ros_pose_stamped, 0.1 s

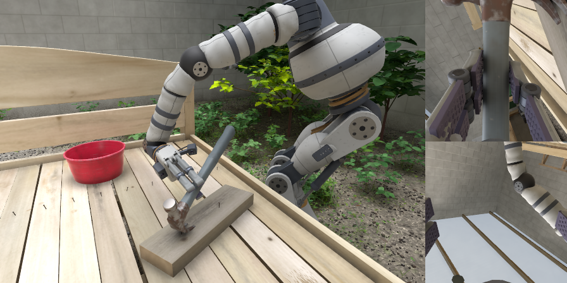R 393 -94 393, 9 99 -7, -97 7 -24, 120. L 254 504 141, -79 59 -19, -7 -39 -92, 26. Camera 14 1058 470, 31 -89 -33, -95 -32 -1
right_pose: {position: {x: 0.3926, y: -0.0941, z: 0.3926}, orientation: {x: -0.555, y: 0.478, z: 0.395, w: 0.555}}
right_gripper: {position: 0.1200}
left_pose: {position: {x: 0.2535, y: 0.5039, z: 0.1410}, orientation: {x: -0.740, y: -0.218, z: 0.382, w: 0.510}}
left_gripper: {position: 0.0258}

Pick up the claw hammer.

right_pose: {position: {x: 0.3924, y: -0.0942, z: 0.3927}, orientation: {x: -0.555, y: 0.478, z: 0.395, w: 0.555}}
left_pose: {position: {x: 0.2526, y: 0.5018, z: 0.1400}, orientation: {x: -0.733, y: -0.226, z: 0.375, w: 0.520}}
left_gripper: {position: 0.0003}
